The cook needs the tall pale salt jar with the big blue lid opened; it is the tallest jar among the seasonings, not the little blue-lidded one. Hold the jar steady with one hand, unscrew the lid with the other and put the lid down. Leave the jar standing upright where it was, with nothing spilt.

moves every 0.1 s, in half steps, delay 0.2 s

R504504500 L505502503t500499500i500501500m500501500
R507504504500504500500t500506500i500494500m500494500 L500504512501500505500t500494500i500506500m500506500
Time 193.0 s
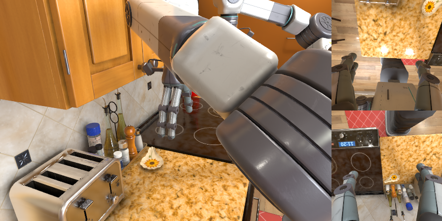C522 R546551456500600500460500408126t500425646i512574647m488574647e636527485 L501562380500600500541500591126t500575645i512426647m488426647e525525297

R509512505500510500500t500512500i500489500m500489500 L496514528505500515500t500488500i500512500m500512500
R512520507500516500500t500511500i500489500m500489500 L492522546509500524500t500489500i500511500m500511500e489516471
R517526507502522501500t500509499i500490499m500490499 L489530560513500530500t500491500i500511500m500511500e482520476
R516524509501522503500t500507500i500489500m500489500 L486534565513498533500t500493500i500511500m500511500
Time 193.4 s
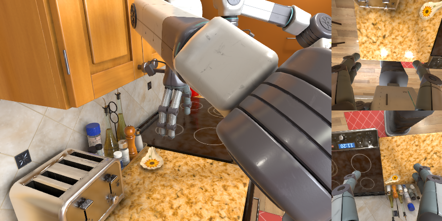C522 R547554456501600500454500411110t500436646i512563647m488563647e637527485 L500565385491599504541500591110t500564646i512437647m488437647e525525299

R514520508499518502500t500506500i500489500m500489500 L486536565515498534500t500495500i500511500m500511500
R511514504500512500500t500506500i500488500m500488500 L487536566515500534500t500494500i500511500m500511500
Rt500506500i500496500m500496500 L487536566515500534500t500493500i500511500m500511500e487514486
Rt500507500i500496500m500496500 L486536565515498534500t500492500i500504500m500504500e484516491
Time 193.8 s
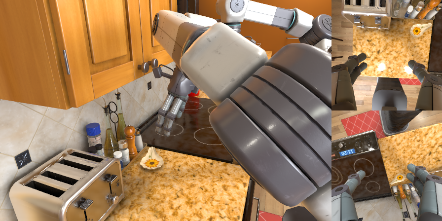C522 R549558457500600500443500418091t500443646i512552647m488552647e640528486 L496572398469594513540500592091t500557646i512449647m488449647e525525302

Rt500508500i500497500m500497500 L485538567516498537500t500492500i500504500m500504500
Rt500508500i500490499m500490499 L486538568516500537500t500492500i500504500m500504500
Rt500499500i500498500m500498500 L487536566515500534500t500499500
Rt500501500i500501500m500501500 L487538566515500534500t500484498i500516498m500516498
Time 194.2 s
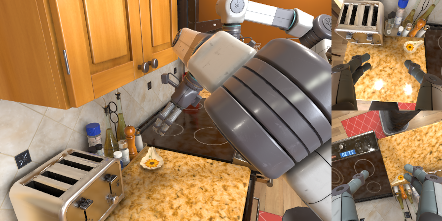C522 R549558457500600500442500418077t500452646i512546647m488546647e640528486 L492579412446581522539501592075t500548646i512456647m488456647e525525310

L485538567514498536500t500498500i500501500m500501500
L479538564514498536500t500499500i500498500m500498500
L473540567514500536500i500493500m500493500
L454536564513500533500e482526531
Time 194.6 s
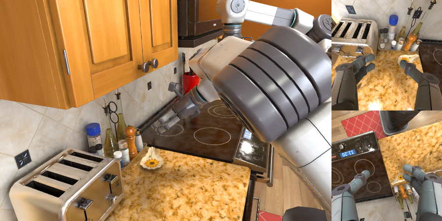C522 R549558457500600500442500418074t500453646i512545647m488545647e640528486 L488588428425559530538501592061t500541646i512462647m488462647e530523328

L432532558514498529500e467538525
L414530550511498525500e468536519
L406526543509500521500e473534515
L406524539507500520500
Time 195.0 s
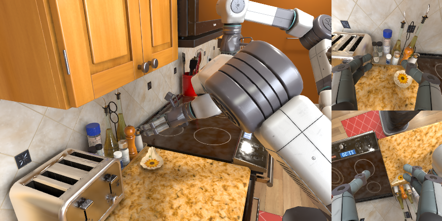C522 R549558457500600500442500418074t500454646i512545647m488545647e640528486 L476594440416541534537500593066t500542646i512459646m488459646e529529338

L406522539507500520500
L413518535508500518500
L429516528505500515500
L455510518504498509500e472526489
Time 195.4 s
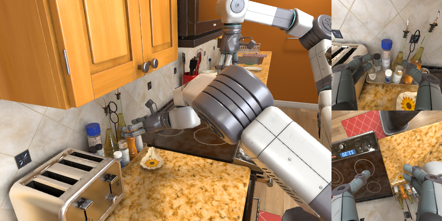C522 R549558457500600500442500418074t500454646i512545647m488545647e640528486 L456599448411527536538500593066t500542646i512459646m488459646e525539348

L482504508
L497500501501500503500
hold
hold
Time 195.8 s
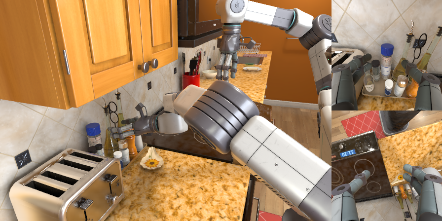C522 R549558457500600500442500418074t500454646i512545647m488545647e640528486 L447600451409521536537500593066t500542646i512459646m488459646e522546353

hold
L501502505
R505502507 L501502505
R507502508 L501502505
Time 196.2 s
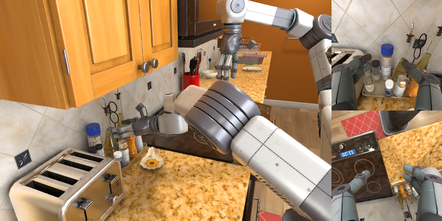C522 R549558457500600500442500418074t500454646i512545647m488545647e640528486 L447601451409521536537500593066t500542646i512459646m488459646e522546353

hold
L502500504
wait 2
L490502506
L473508515
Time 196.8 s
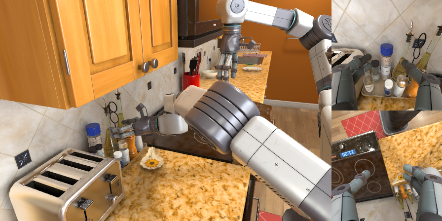C522 R550558458500600500442500418074t500454646i512545647m488545647e641528486 L447601451409521536537500593066t500542646i512459646m488459646e522547353

L455514523
L438516527e463548488
L432518530e463558493
L428522530
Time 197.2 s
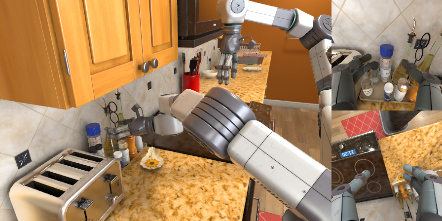C522 R550558458500600500442500418074t500454646i512545647m488545647e641528486 L442602454409521536537500593066t500542646i512459646m488459646e521551355

L435520529
L440522528
L457526524
L475528516
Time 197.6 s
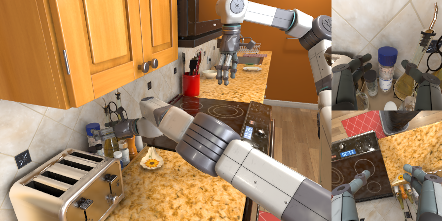C522 R549558458500600500442500418074t500454646i512545647m488545647e641529486 L425607460409521536537500593066t500542646i512459646m488459646e519570363

L487526511
L492530509
L493528508
L493522508
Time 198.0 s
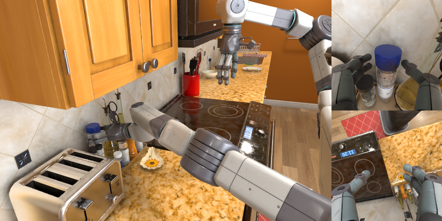C522 R550558458500600500442500418074t500454646i512545647m488545647e641529486 L420612462409521536537500593066t500542646i512459646m488459646e520577366

L496514507
hold
hold
hold
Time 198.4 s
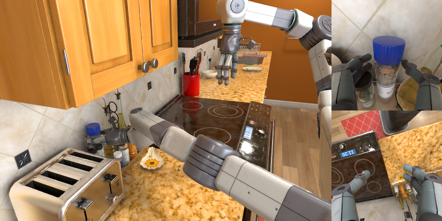C522 R549558458500600500442500418074t500454646i512545647m488545647e641529486 L418617463409521536537500593066t500542646i512459646m488459646e521581368

hold
hold
L500500504
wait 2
Lt500497499i500503500m500503500
L500500504t500495499i500505500m500505500
Lt500495500
Lt500495500i500505500m500505500
